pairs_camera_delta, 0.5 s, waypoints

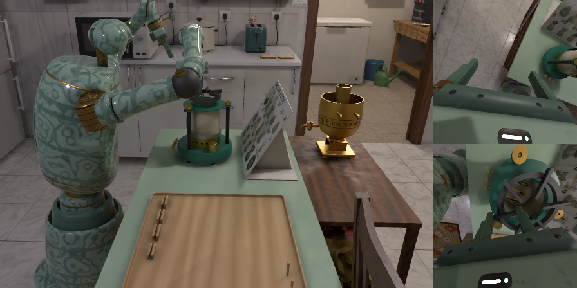R -90 -198 1513, -1 91 41, 93 -14 34, 48. L -215 -421 1822, 41 80 44, 18 40 -90, 110. Base. Camera 705, 1 -91 -41

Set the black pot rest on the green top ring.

R: position x=+0 y=+17 z=+7 rotation rx=+0.4 ry=+0.2 rz=-0.5 grip=-10 | L: position x=+0 y=+0 z=-1 | base forward=+0 left=+0 turn_left=+0.0
